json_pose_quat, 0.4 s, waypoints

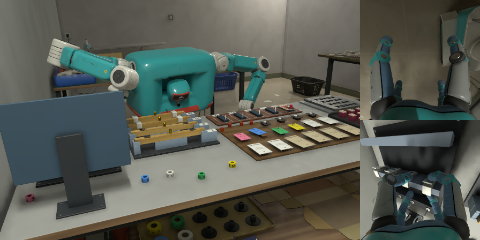R 460 -487 882, -8 -46 -88, 81 48 -33, 45, tips 0 -30 123, 30 0 123, 0 29 124, -29 0 123. L 147 399 545, 0 0 -100, 55 -83 0, 126, tips 0 73 123, 73 0 123, 0 -73 123, -73 0 123. Base. Camera 1358 -677 1241, -83 45 -33, 49 87 -4
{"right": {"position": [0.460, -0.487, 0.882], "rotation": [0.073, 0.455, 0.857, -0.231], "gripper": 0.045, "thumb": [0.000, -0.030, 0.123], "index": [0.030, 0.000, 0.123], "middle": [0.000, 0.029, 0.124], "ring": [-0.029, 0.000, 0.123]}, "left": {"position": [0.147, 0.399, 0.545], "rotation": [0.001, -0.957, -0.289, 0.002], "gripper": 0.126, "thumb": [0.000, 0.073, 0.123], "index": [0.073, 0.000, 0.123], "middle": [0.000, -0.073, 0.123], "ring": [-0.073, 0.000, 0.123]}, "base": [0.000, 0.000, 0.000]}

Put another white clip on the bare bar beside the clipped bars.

{"right": {"position": [0.460, -0.486, 0.901], "gripper": 0.037, "thumb": [0.000, -0.027, 0.123], "index": [0.028, 0.000, 0.123], "middle": [0.000, 0.028, 0.123], "ring": [-0.027, 0.000, 0.123]}}
